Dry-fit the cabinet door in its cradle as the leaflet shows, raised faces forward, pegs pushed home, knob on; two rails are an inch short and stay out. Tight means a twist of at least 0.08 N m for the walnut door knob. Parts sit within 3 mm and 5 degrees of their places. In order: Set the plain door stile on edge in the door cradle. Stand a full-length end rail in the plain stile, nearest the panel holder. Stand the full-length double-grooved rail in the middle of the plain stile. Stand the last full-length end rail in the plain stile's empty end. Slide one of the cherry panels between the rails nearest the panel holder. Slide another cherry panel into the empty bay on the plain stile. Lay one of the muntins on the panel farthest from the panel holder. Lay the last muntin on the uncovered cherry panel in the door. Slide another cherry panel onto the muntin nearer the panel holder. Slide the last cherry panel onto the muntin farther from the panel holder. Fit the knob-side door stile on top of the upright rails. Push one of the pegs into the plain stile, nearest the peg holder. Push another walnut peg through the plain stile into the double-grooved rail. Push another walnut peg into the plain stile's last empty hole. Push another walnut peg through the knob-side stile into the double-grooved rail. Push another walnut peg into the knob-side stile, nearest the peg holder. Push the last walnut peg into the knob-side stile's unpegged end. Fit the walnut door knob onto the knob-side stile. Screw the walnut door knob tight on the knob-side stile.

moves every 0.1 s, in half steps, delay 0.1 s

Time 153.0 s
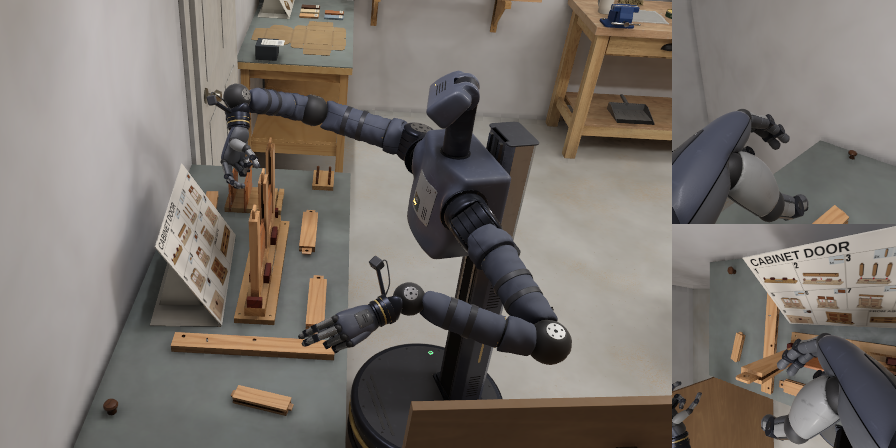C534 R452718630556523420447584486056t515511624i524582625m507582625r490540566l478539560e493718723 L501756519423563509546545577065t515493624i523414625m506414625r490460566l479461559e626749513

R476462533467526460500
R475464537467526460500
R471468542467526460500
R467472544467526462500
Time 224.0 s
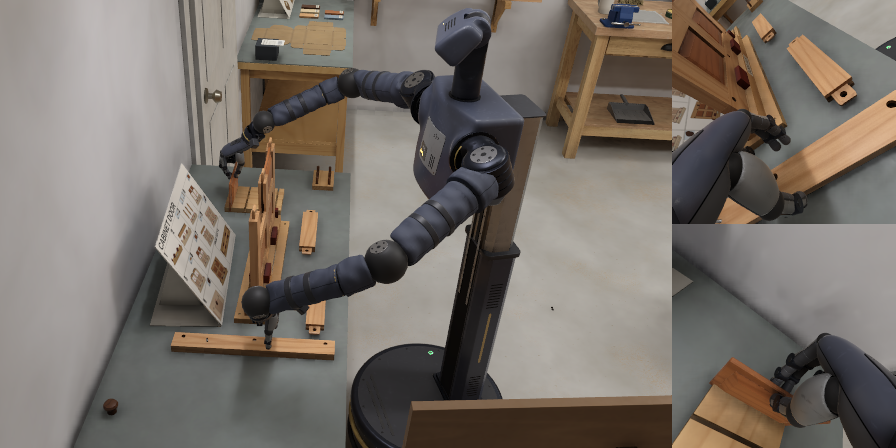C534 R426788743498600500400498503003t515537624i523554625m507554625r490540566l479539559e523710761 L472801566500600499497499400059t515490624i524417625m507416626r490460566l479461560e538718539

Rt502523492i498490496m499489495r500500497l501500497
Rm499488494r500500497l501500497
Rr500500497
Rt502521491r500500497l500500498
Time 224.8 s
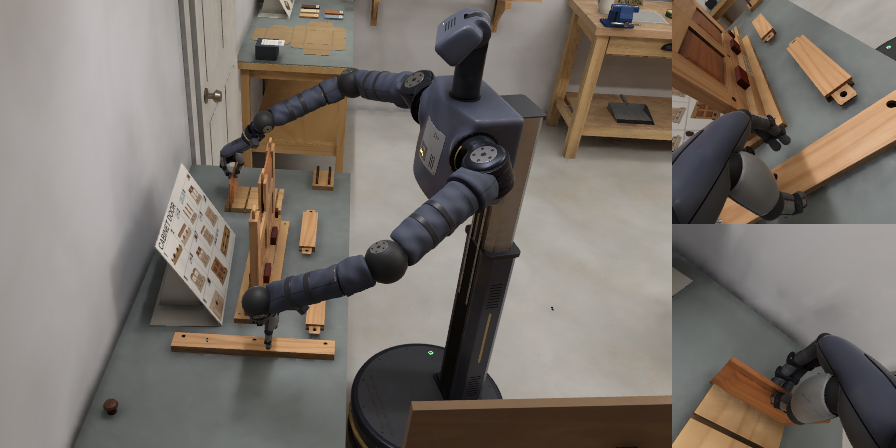C534 R426786743498600500400498503001t515538624i523554625m507554626r490540559l479540553e524709762 L472801567500600499497499400059t515490624i524417625m507416626r490460566l479461560e538718539

R495438478498500496500
R493436459493500493500m499487493r500501499l500501499
R488436439491500491500
R485432427489500491500
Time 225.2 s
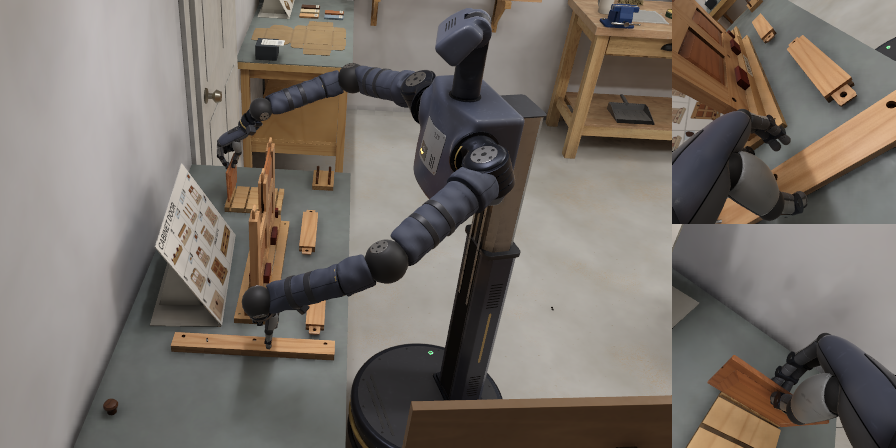C534 R425772734502600496400502503001t516538624i524554625m509553625r490541557l478541552e522705762 L472801566500600499497499400059t515490624i524417625m507416626r490460566l479461560e538718539

R484428423489500489500r499501499l500501499
R484426421489500489500e462484473
R488430421489500489500e458482469
R492432418491500489500
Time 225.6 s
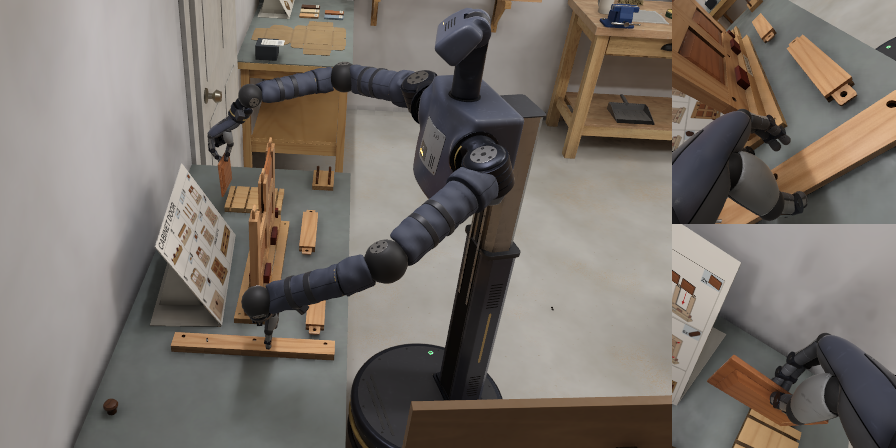C534 R422756716510599487401510503001t516538624i524554625m509553625r490542556l478542551e515702756 L472801566500600499497499400059t515490624i524417625m507416626r490460566l479461560e537718539

R495436416491500489500
R499438411491498489500
R505442411491496489500t502521492i498492497m496487493r500501500
R509442412491496491500
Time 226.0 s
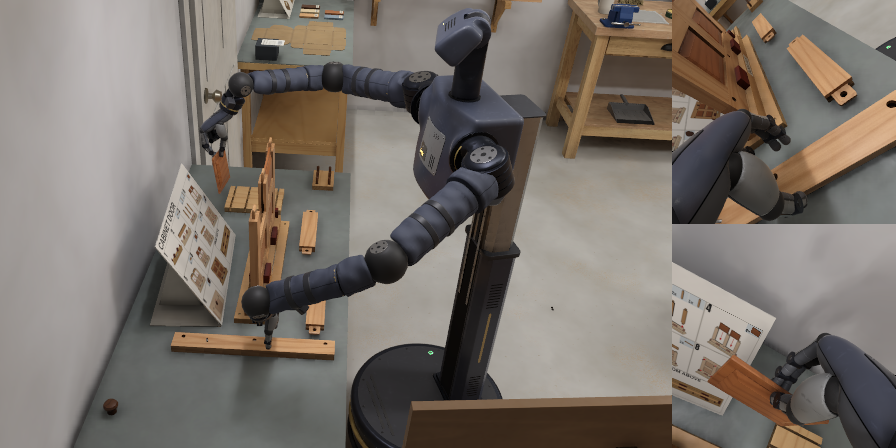C534 R422743697518596481402519500001t516538624i523554625m509553625r490542556l478542551e507700748 L472801566500600499497499400059t515490624i524417625m507416626r490460566l479461560e538718539

R513446414493496491500
R518450419495496493500e474478467
R516460435496496497500
R516470452496498497500m496486492
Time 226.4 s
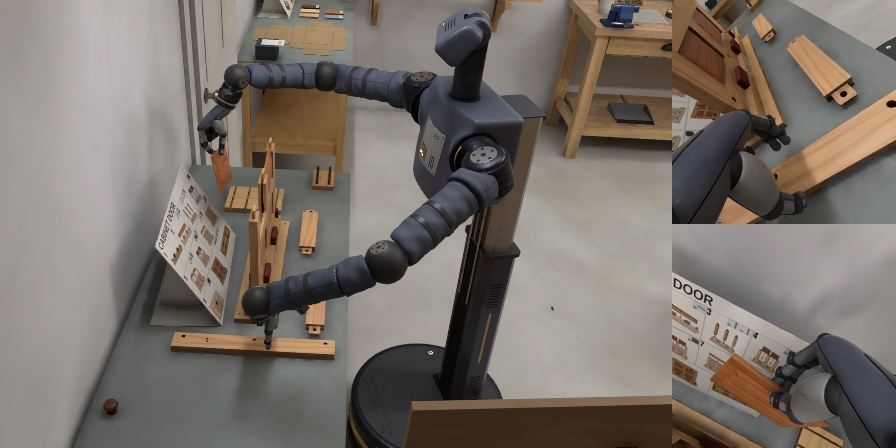C534 R426732680523595478403523497001t516538624i523554625m509553625r490543556l478542551e501696741 L472801566500600499497499400059t515490624i524417625m507416626r490460566l479461560e538719539

R515474458498498496500
R515472458498496498500
R522462447498496498500
R528450434500496498500m498488493
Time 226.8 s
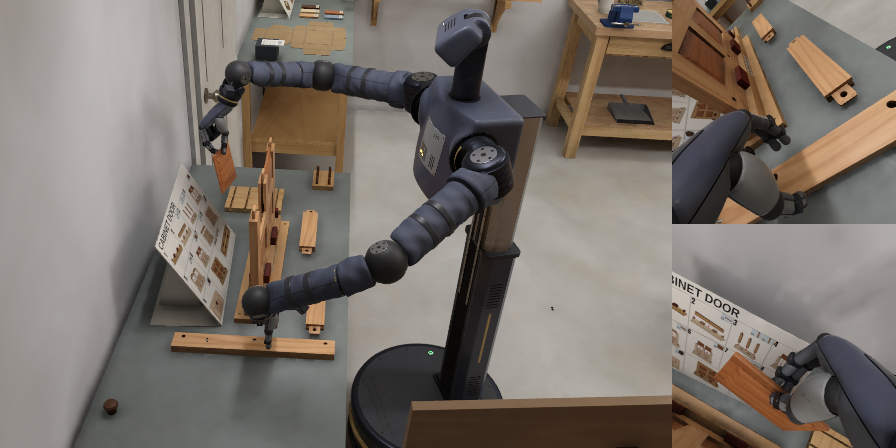C534 R430725669526594476403525494001t516538625i523554625m507552625r490543556l478542551e498694736 L472801567500600499497499400059t515490624i524417625m507416626r490460566l479461560e538719539

R533438427500496500500
R537430427500496502500
R541428426502496504500e483462462
R541428428504496503500e485456460
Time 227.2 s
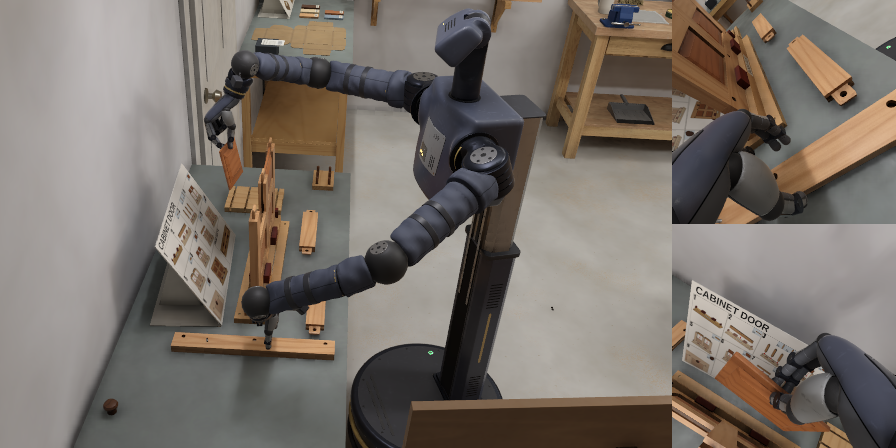C534 R438711653525594478403524491001t516538625i523554625m506552625r490543556l478542551e494688728 L472801566500600499497499400059t515490624i524417625m507416626r490460566l479461560e538718539

R545430428507498505500
R549436427509502509500
R553448427514504514500t501521492i499492497
R556464430516506518500
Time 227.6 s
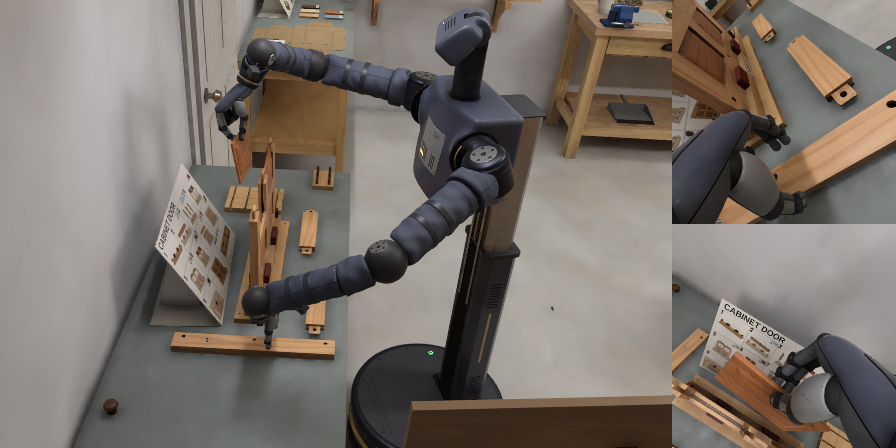C534 R448697638518597485402517494001t516538625i523554625m506552625r490543556l478542551e491678717 L472801566500600499497499400059t515490624i524417625m507416626r490460566l479461560e537718539

R558488436521508522500
R555512445523510523500
R540526463516508518500
R522532481509506509500e497500478
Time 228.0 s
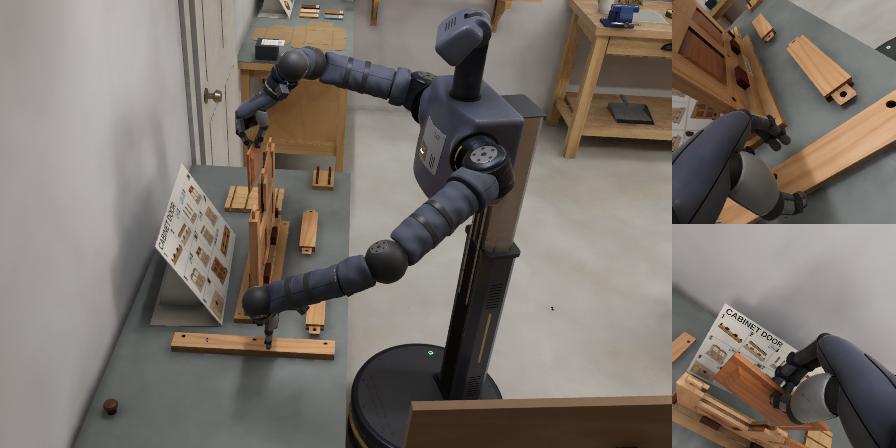C534 R459699626501600499400501502001t516538625i524554625m506552625r490543556l478542551e490673705 L472801566500600499497499400059t515490624i524417625m507416626r490460566l479461560e537718539

R507522495t500521492e499502492
Re500500498
hold
R502498500
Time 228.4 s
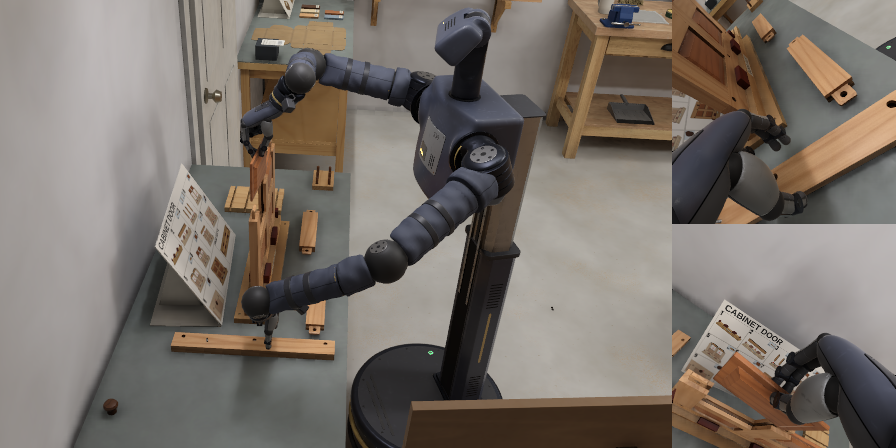C534 R460702626500600500400500503001t516538625i524554625m506552625r490543556l478542551e490673704 L472801566500600499497499400059t515490624i524417625m507416626r490460566l479461560e537718539

hold
hold
R498502500500490500500
R498506500500480498500
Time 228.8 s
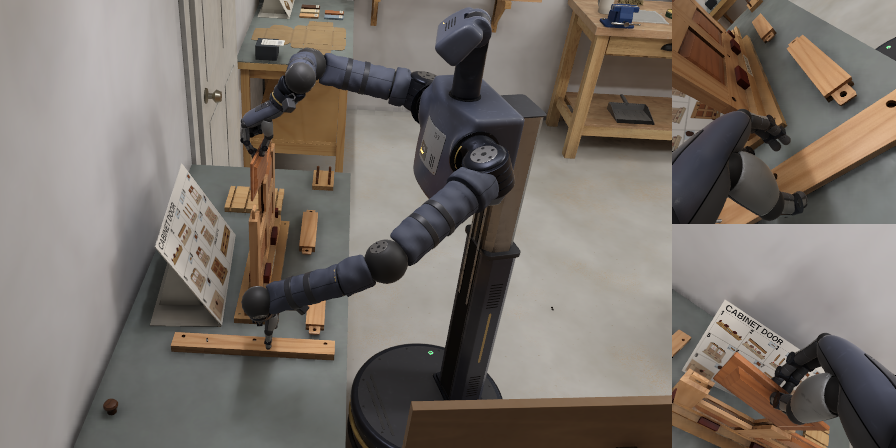C534 R460702626500600500400500500001t516538625i524554625m506552625r490543556l478542551e490674704 L472801566500600499497499400059t515490624i524417625m507416626r490460566l479461560e537718539

R500516502500484498500
R500526502500492500500
R500526500
R500520498
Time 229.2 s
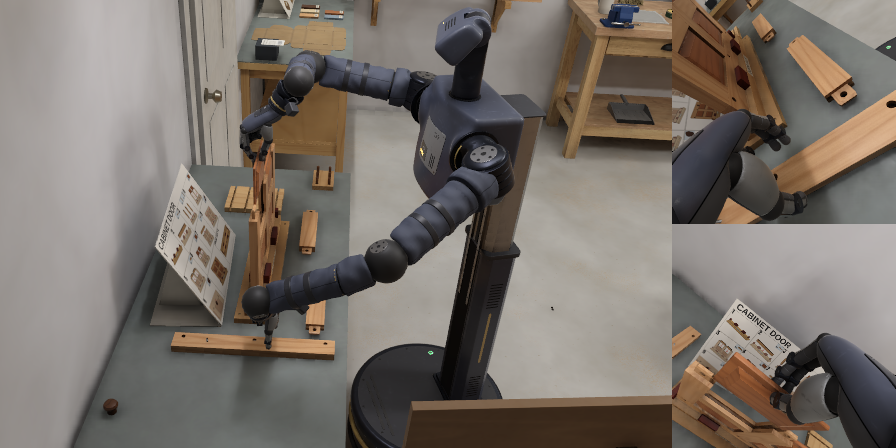C534 R460707626501600500400501492001t516538625i524554625m506552625r490543556l478542551e489677707 L472801566500600499497499400059t515490624i524417625m507416626r490460566l479461560e537718539

R500510500t499521492
hold
hold
R502500500
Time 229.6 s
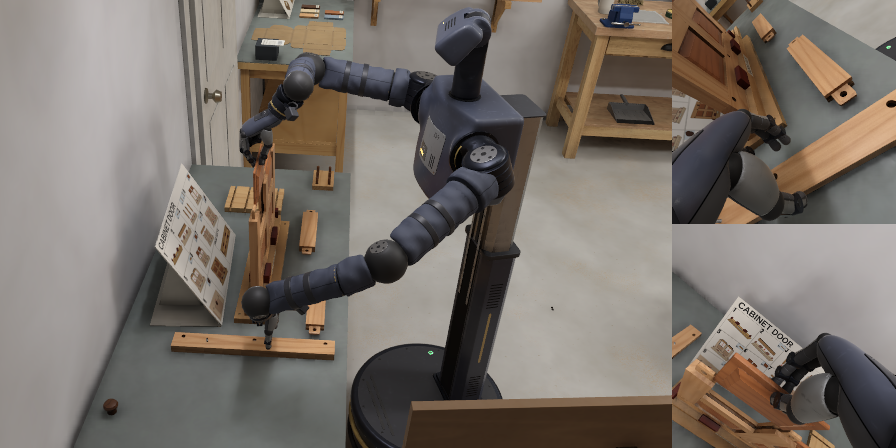C534 R460708626501600500400501492001t515537625i524554625m506552625r490543556l478542551e489678707 L472801566500600499497499400059t515490624i524417625m507416626r490460566l479461560e537718539

hold
hold
R502502500
R502504502
R502506502
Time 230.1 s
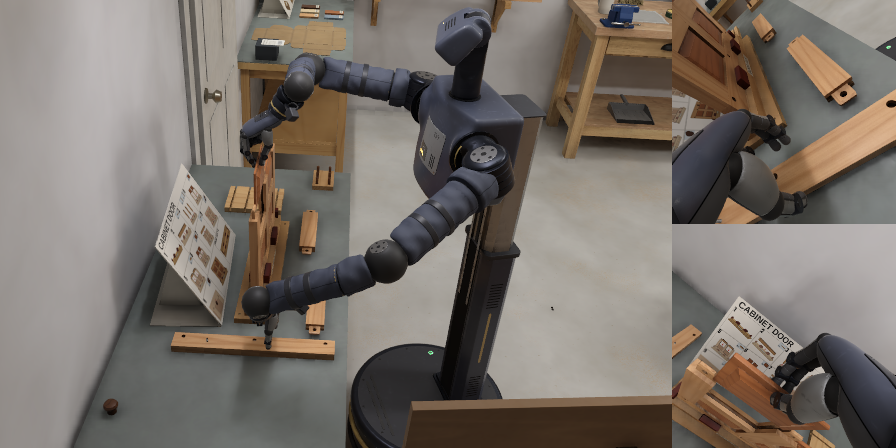C534 R460709626501600500400501492001t515537625i524554625m506552625r490543556l478542551e489678707 L472801566500600499497499400059t515490624i524417625m507416626r490460566l479461560e537718539

R500506500
R500508500
R500508500
R502508500
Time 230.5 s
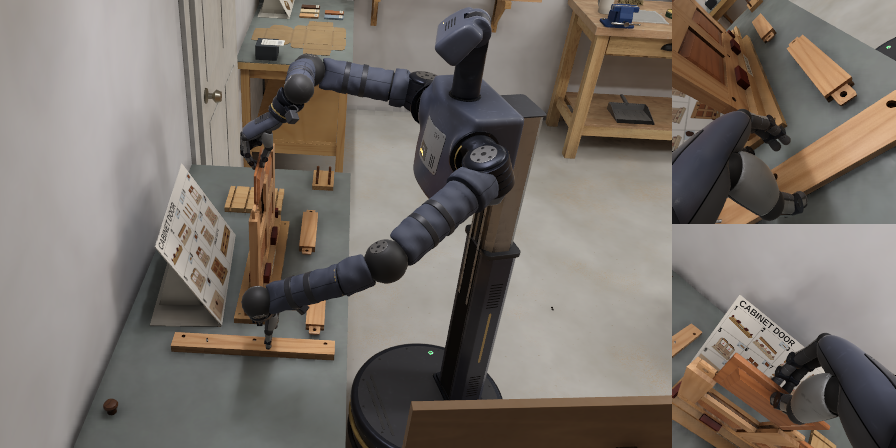C534 R460710626501600500400501492001t515537625i524554625m506552625r490543556l478542551e489679707 L472801566500600499497499400059t515490624i524417625m507416626r490460566l479461560e537718539

R502510502
R500510502
hold
R500500500
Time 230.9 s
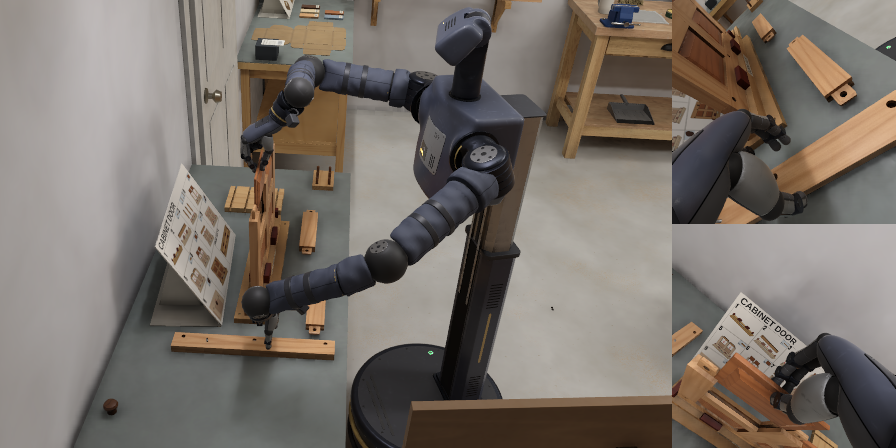C534 R460712626501600500400501492001t515537625i524554625m506552625r490543556l478542551e489681707 L472801566500600499497499400059t515490624i524417625m507416626r490460566l479461560e537718539

hold
hold
R500522500500502498500
R498544500e499520504
R498554500500500498500e499522504 Le504504498
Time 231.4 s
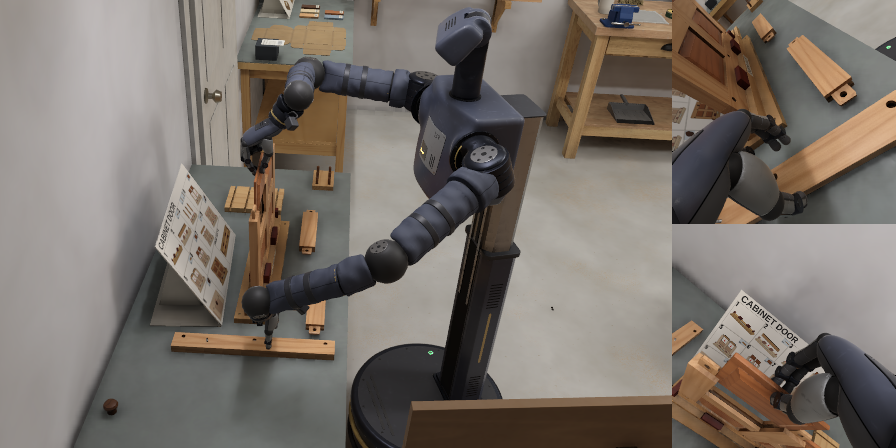C534 R460717626502600500400502493001t515537625i524554625m506552625r490543556l478542551e489683708 L472801566500600499497499400059t515490624i524417625m507416626r490460566l479461560e537718539

R500556500e500522502
R502552500
R502542500
R502536500
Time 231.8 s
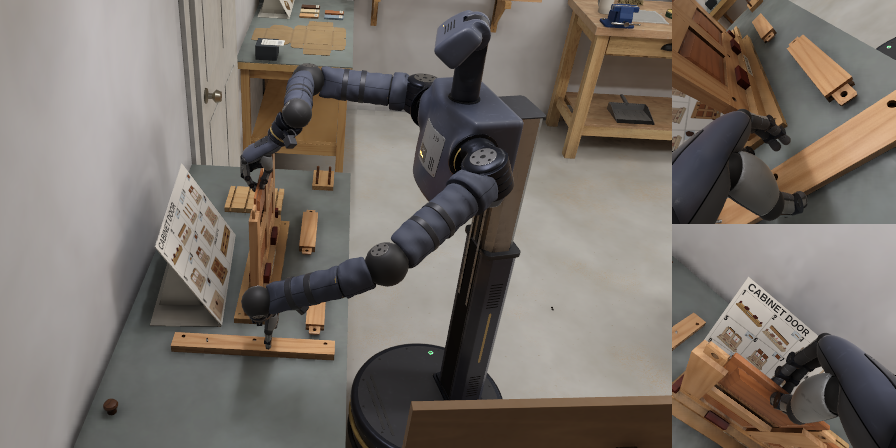C534 R460729626502600500400502493001t515537625i524554625m506552625r490543556l478542551e489688708 L472801566500600499497499400059t515490624i524417625m507416626r490460566l479461560e538719538

R500528502
R500520500
R500514500
R500512500
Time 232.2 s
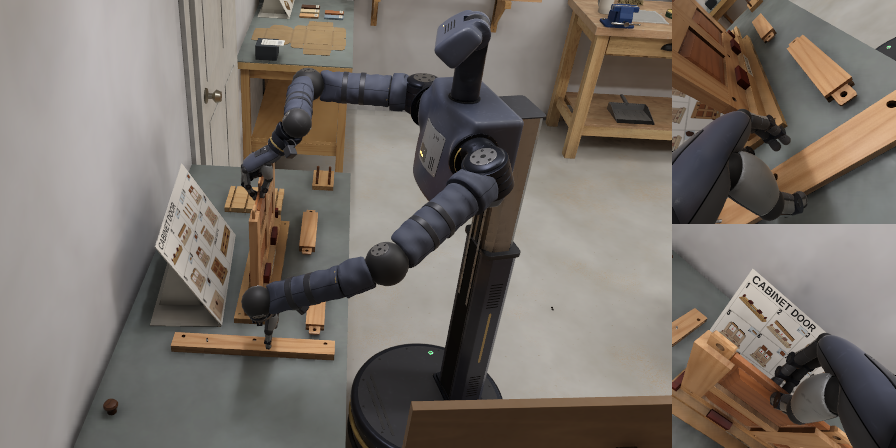C534 R460734626502600500400502493001t515537625i524554625m506552625r490543556l478542551e489691709 L472801566500600499497499400059t515490624i524417625m507416626r490460566l479461560e538719538

R502510500
R502506500
Rt498520492m499487492
hold
hold
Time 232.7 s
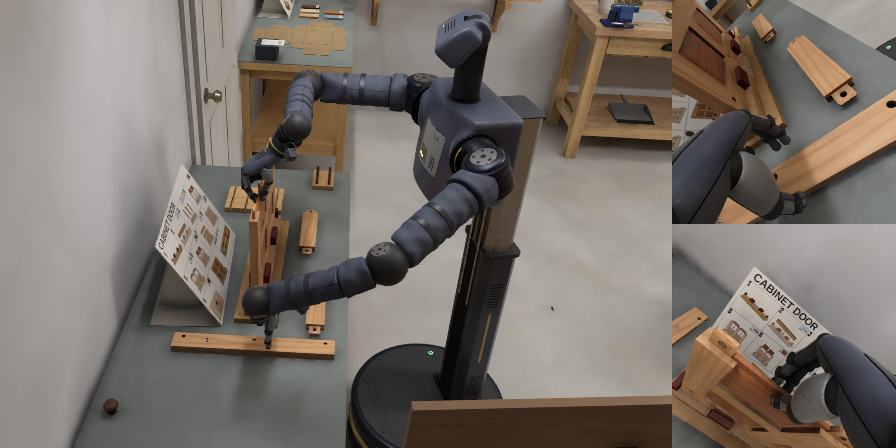C534 R460735626502600500400502493001t514537625i524554625m505552625r490543556l478542551e489692709 L472801566500600499497499400059t515490624i524417625m507416626r490460566l479461560e538719538

Rt499511497i499496499m500494497 Lt500503500i500497500m500497500
Rt501500500i500499500m501500500
Rt501499500i500502500m501502500
Rt500498500i500503500m500503500 Lt500501500
Rt500497500i500504500m500504500
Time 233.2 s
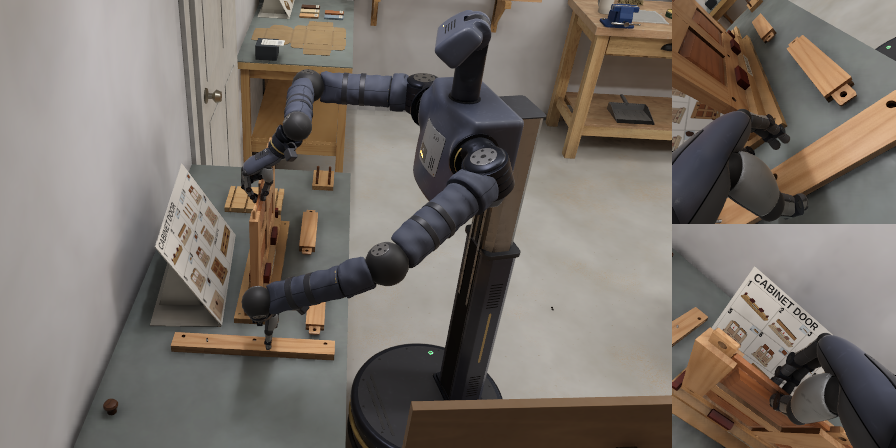C534 R460735626502600500400502493005t515535625i524556625m506554625r490543556l478542551e489692709 L472801566500600499497499400064t515493624i524414625m507414626r490460566l479461560e538719538

Rt500493499i500508500m500509500r500499502l500499501
Rt500491499i500510500m500512500r500500504l501497503
Rr500499504l500499504
Rt500497500m501505500r500497504l501499503
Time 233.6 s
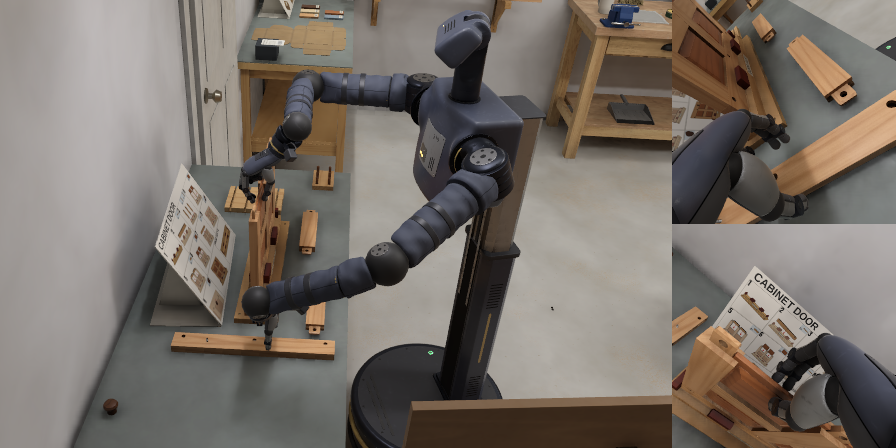C534 R460735626502600500400502493022t515528624i524565625m505564625r490542559l478540553e489692709 L472801566500600499497499400064t515493624i524414625m507414626r490460566l479461560e538719538

Rr500498504l501499505
Rr500498504
Rr500500502l500500504
R501486504r500500502l500500502
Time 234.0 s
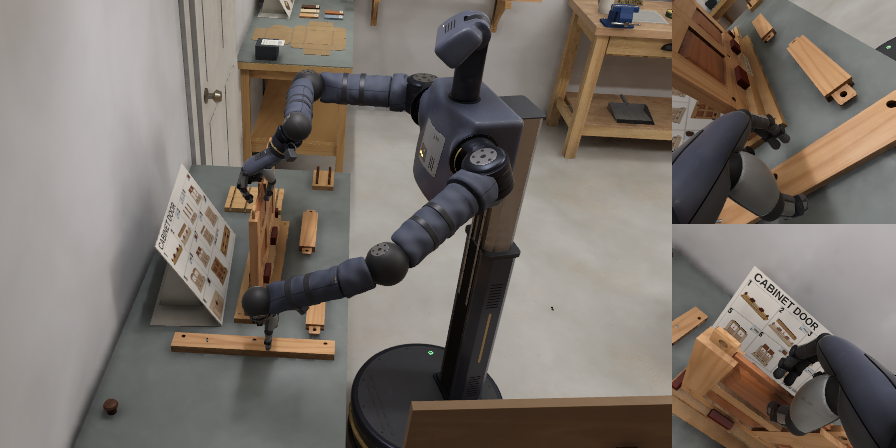C534 R460735626502600500400502493026t515526624i524567626m506567625r490540564l479539558e489692709 L472801566500600499497499400064t515493624i524414625m507414626r490460566l479461560e538719538

R503460512500498500500
R508442529502494502500r500500502
R515440553505492505500
R521446574505490505500
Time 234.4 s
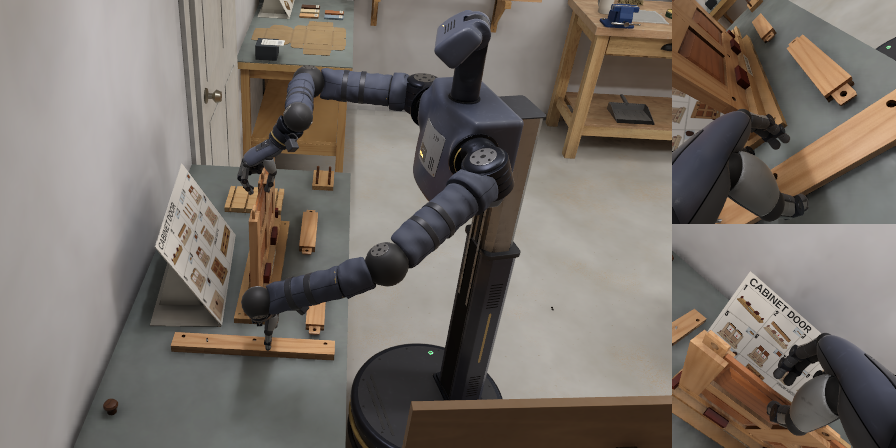C534 R462725632500600502401500489026t515526624i524567626m507567625r490540566l479539559e490687715 L472801566500600499497499400064t515493624i524414625m507414626r490460566l479461560e538719538

R527452585505488505500
R532470593506486503500e536482594
R536492594506486501500
R540512594506488499500
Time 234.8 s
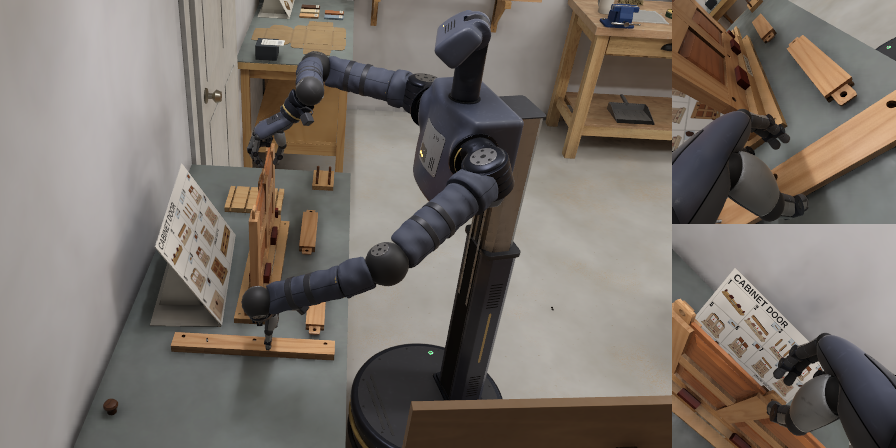C534 R467718650496600505402497480026t515526624i524567626m507567625r490540566l479539559e498684735 L472801567500600499497499400064t515493624i524414625m507414626r490460566l479461560e538720538

R542526591506488499500
R544536589506488499500
R545542585504488498500
R540538580503488496500
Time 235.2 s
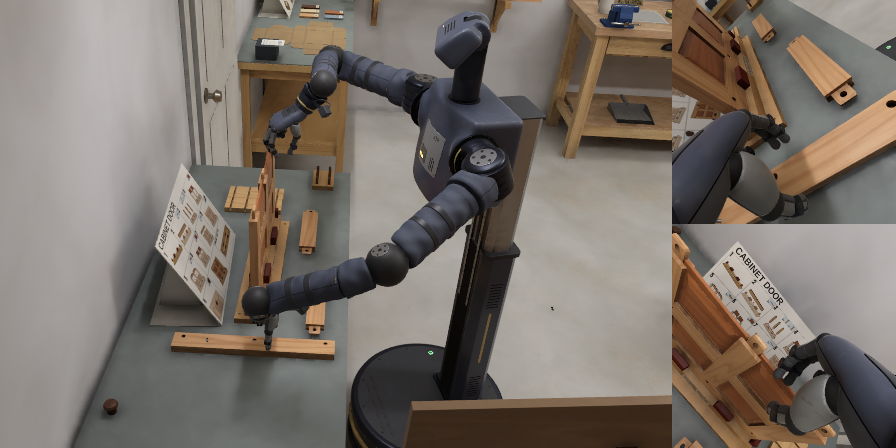C534 R476724670496600508404498471026t515526624i524567626m507567625r490540566l479539559e512689756 L472801566500600499497499400064t515493624i524414625m507414626r490460566l479461560e538720538

R534528574505488493500
R526516563505488495500
R518506548504490498500
R512502547501490496500
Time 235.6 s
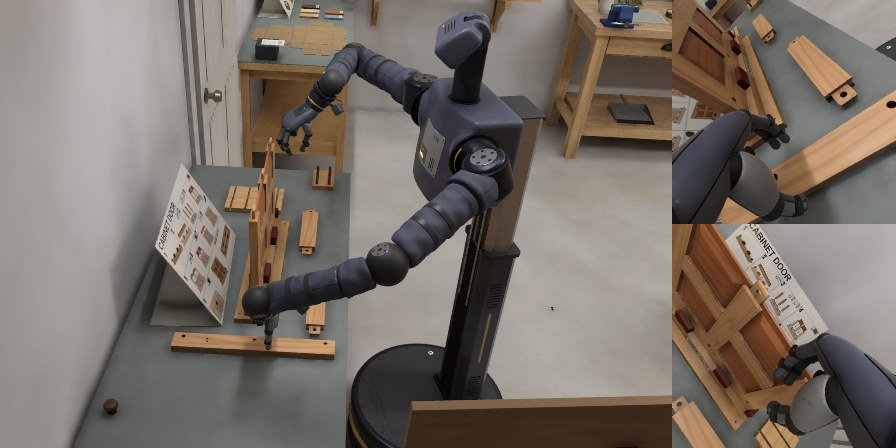C534 R483730686498599511407502463026t515526624i524567626m507567625r490540566l479539559e529690768 L472801567500600499497499400064t515493624i524414625m507414626r490460566l479461560e538720538

R509504555499490496500
R503514572498490496500
R497530585496490497500
R491550586492492499500
